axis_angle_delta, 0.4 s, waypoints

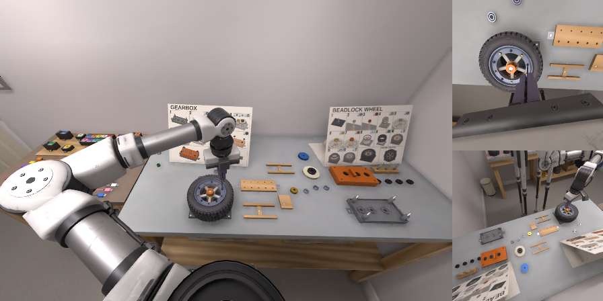R 629 16 168, 0 0 -100, 26 -97 0, 2. Base. Head 0 42. Camera 253 0 627, 74 0 -67, 0 -100 0

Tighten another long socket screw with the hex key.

position: 0.0 0.0 -0.1; rotation: 0.00 0.01 -1.00 55.7; gripper: 0.0
base: 0.0 0.0 0.0
